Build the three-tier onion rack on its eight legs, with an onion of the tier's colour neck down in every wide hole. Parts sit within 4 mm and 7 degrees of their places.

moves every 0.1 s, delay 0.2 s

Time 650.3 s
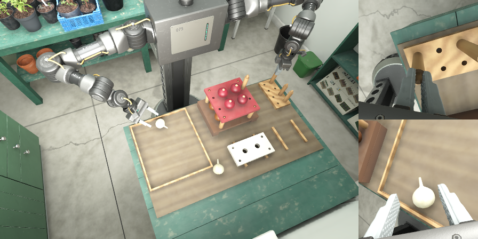C562 R466734377565576494449537423057e364672406 L637737455500600500486500401011e660652508

L499470499e497486504
L497460498e494477501
L494454496e492469500
L488451491e489463493
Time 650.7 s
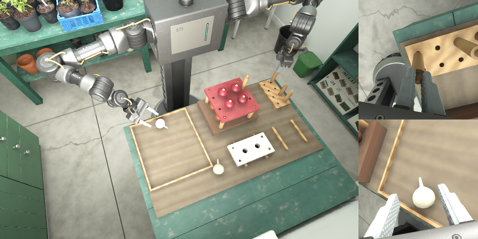C562 R466734377565576494449537423057e364672406 L636730455500600500486500401011e660649510

L482450487e487459488
L476449482e484456482
L473450480e481456481
L471450478e477456480
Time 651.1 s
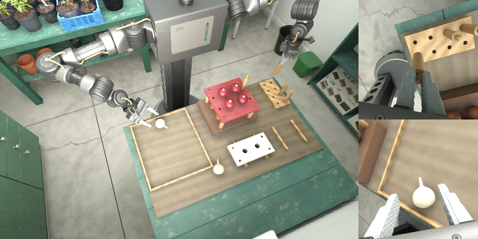C562 R466734377565576494449537423057e364672406 L632711452500600500486500401011e656636508

L471451478
L471450478
L471450479
L471452478500500500500e468462484
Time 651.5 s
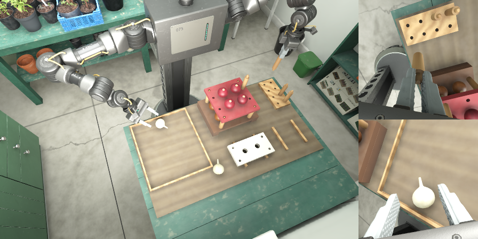C562 R466734377565576494449537423057e364672406 L623694445500600500486500401011e647618500

L471457478e462460487
L471465478e464465487
L471474479e471476484
L472486479e479485479
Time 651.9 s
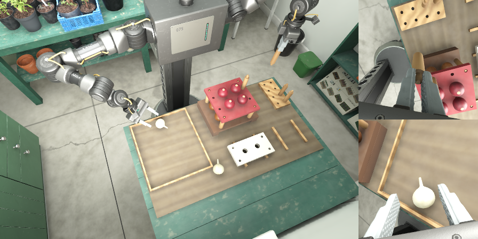C562 R466734377565576494449537423057e364672406 L610673435500600500485500401011e634603493

L473494478e482490476
L473499478e484493475
L472500478e484495475
L471500478e483496475
